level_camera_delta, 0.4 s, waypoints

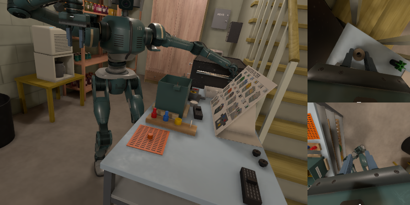R -322 117 808, 0 100 0, -100 0 5, 38. L 675 401 1284, 34 94 0, 1 -1 -100, 32. Base. Camera 433, 5 39 92, 99 -13 0

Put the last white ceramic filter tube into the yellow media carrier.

R500500500 L500472500500500500492 B500500500
